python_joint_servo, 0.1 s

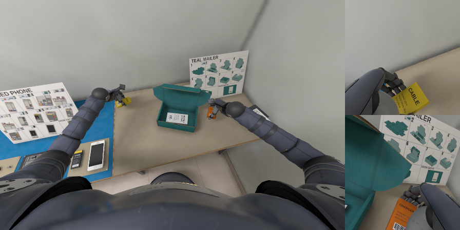R joints 25 50 -46 112 23 -64 73, 524 -227 923, 7 23 -97, 96 -27 0, 71, tips 15 3 125, 21 89 125, 4 88 125, -12 88 121, -27 86 109. L joints 22 38 -22 89 26 -61 48, 609 335 912, 10 -21 -97, -91 -41 -1, 46, tips 16 -13 124, 21 -75 125, 4 -74 125, -13 -72 122, -28 -71 109. Torso joints 810. Base. Head 1 57. Camera 119 1 1508, 54 1 -84, 2 -100 0
right.servo_j([0.443, 0.871, -0.811, 1.946, 0.394, -1.116, 1.267])
right.gripper.move(0.071)
right.move_thumb(0.015, 0.003, 0.125)
right.move_index(0.021, 0.089, 0.125)
right.move_middle(0.004, 0.088, 0.125)
right.move_ring(-0.012, 0.088, 0.121)
right.move_little(-0.027, 0.086, 0.109)
left.servo_j([0.387, 0.665, -0.383, 1.556, 0.450, -1.067, 0.846])
left.gripper.move(0.046)
left.move_thumb(0.016, -0.013, 0.124)
left.move_index(0.021, -0.075, 0.125)
left.move_middle(0.004, -0.074, 0.125)
left.move_ring(-0.013, -0.072, 0.122)
left.move_little(-0.028, -0.071, 0.109)
torso.move(0.810)
base.move(0.000, 0.000, 0.000)
head.move(0.019, 1.000)

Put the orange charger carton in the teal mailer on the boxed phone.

right.servo_j([0.459, 0.786, -0.841, 2.007, 0.345, -1.220, 1.283])
right.gripper.move(0.056)
right.move_thumb(0.014, 0.011, 0.125)
right.move_index(0.021, 0.087, 0.126)
right.move_middle(0.004, 0.084, 0.125)
right.move_ring(-0.012, 0.086, 0.121)
left.servo_j([0.346, 0.683, -0.401, 1.693, 0.496, -1.105, 0.812])
left.gripper.move(0.031)
left.move_thumb(0.015, -0.024, 0.124)
left.move_index(0.021, -0.070, 0.124)
left.move_middle(0.004, -0.071, 0.125)
left.move_ring(-0.013, -0.070, 0.122)
head.move(0.016, 0.998)
